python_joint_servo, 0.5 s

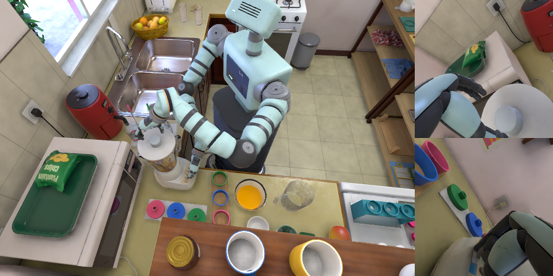R joints 61 -2 -84 71 14 -59 80, 437 213 978, 43 9 -90, 60 72 36, 0, tips 17 37 68, 14 41 105, 6 36 63. L joints 87 54 -54 98 104 -101 82, 522 123 1320, 0 -2 -100, -98 20 0, 65, tips 12 0 104, 18 -77 105, 4 -78 105. Torso joints 414. Base. Camera 507 640 2026, -20 -48 -85, -89 45 -5
right.servo_j([1.068, -0.030, -1.473, 1.238, 0.245, -1.031, 1.401])
right.gripper.move(0.000)
right.move_thumb(0.017, 0.037, 0.068)
right.move_index(0.014, 0.041, 0.105)
right.move_middle(0.006, 0.036, 0.063)
left.servo_j([1.517, 0.945, -0.949, 1.717, 1.808, -1.771, 1.436])
left.gripper.move(0.065)
left.move_thumb(0.012, 0.000, 0.104)
left.move_index(0.018, -0.077, 0.105)
left.move_middle(0.004, -0.078, 0.105)
torso.move(0.414)
base.move(0.000, 0.000, 0.000)

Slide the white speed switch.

right.servo_j([1.042, 0.018, -1.477, 1.334, 0.245, -1.088, 1.418])
right.gripper.move(0.001)
right.move_index(0.014, 0.040, 0.105)
left.servo_j([1.519, 0.943, -0.950, 1.717, 1.808, -1.772, 1.438])
left.gripper.move(0.064)
left.move_thumb(0.013, 0.000, 0.104)
left.move_middle(0.003, -0.078, 0.105)
